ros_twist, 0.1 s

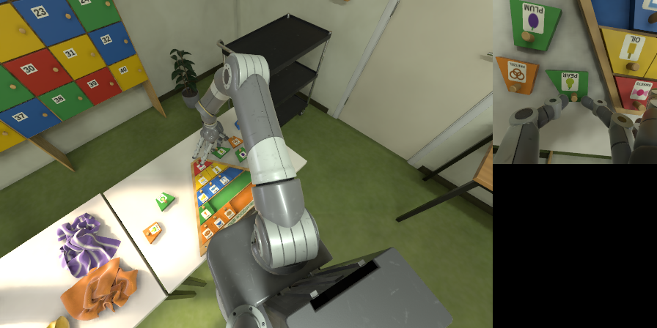R 672 -29 47, 0 0 -100, -38 93 0, 22, tips 0 -24 176, 30 125 157, 0 21 178, -30 122 159. Base. Camera 2 126 946, 47 -24 -85, -45 -89 0

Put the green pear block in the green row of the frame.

twist: {linear: {x: 0.000, y: -0.001, z: -0.026}, angular: {x: 0.00, y: 0.00, z: 0.00}}
gripper: {position: 0.013}
thumb: {thumb_x: 0.000, thumb_y: 0.015, thumb_z: 0.000}
index: {index_x: 0.000, index_y: 0.000, index_z: 0.000}
middle: {middle_x: 0.000, middle_y: -0.016, middle_z: 0.000}
ring: {ring_x: 0.000, ring_y: 0.000, ring_z: 0.000}
cmd_vel: {linear: {x: 0.000, y: 0.000}, angular: {z: 0.00}}
